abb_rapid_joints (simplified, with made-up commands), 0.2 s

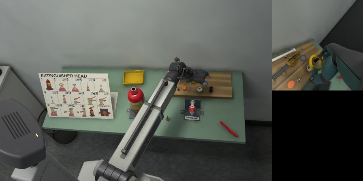R joints 13 91 134 -28 -64 59, 730 -225 141, 10 3 -99, 44 -90 1, 23, tips 16 18 107, 16 80 105, 7 32 73, -8 29 67, -17 31 59. Torso joints 541. Base. Camera -228 -378 1557, 48 28 -83, 29 -95 -15
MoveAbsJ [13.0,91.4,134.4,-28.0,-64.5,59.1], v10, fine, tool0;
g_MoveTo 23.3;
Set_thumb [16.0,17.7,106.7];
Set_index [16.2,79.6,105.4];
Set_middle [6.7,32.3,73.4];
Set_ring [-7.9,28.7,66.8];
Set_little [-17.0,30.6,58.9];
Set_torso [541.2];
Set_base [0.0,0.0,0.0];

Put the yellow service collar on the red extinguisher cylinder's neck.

MoveAbsJ [9.0,94.5,97.6,-30.0,-70.9,63.9], v800, fine, tool0;
g_MoveTo 8.8;
Set_thumb [16.5,21.7,105.6];
Set_index [17.1,73.7,104.1];
Set_middle [6.8,32.2,74.0];
Set_ring [-8.1,28.8,65.4];
Set_little [-16.0,30.7,59.9];
Set_base [0.1,0.0,0.0];
